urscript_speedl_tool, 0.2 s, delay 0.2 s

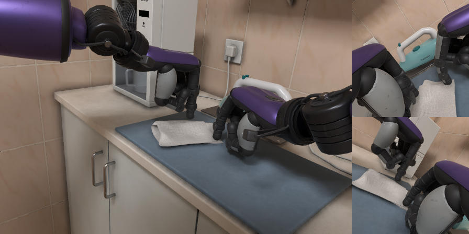R 152 339 706, -25 85 47, -15 -51 84, 0, tips 37 77 140, 37 105 220, 11 76 130, -17 70 116, -39 68 105. L 57 296 793, 30 94 18, -68 34 -65, 0, tips 37 -77 140, 30 -83 218, 10 -76 130, -18 -70 115, -39 -68 104. Camera 1204, 3 37 93, 100 -7 0

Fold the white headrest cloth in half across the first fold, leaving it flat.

speedl(in_tool([0.000, 0.000, 0.000, 0.00, 0.00, 0.00]), a=5) # right
rq_move(255) # right
set_thumb([0.000, 0.000, 0.000]) # right
set_index([0.000, 0.000, 0.000]) # right
set_middle([0.000, 0.000, 0.000]) # right
set_ring([0.000, 0.000, 0.000]) # right
set_little([0.000, 0.000, 0.000]) # right
speedl(in_tool([-0.004, 0.010, 0.027, 0.00, 0.00, 0.00]), a=5) # left
rq_move(255) # left
set_thumb([0.000, 0.000, 0.000]) # left
set_index([0.000, 0.000, 0.000]) # left
set_middle([0.000, 0.000, 0.000]) # left
set_ring([0.000, 0.000, 0.000]) # left
set_little([0.000, 0.000, 0.000]) # left
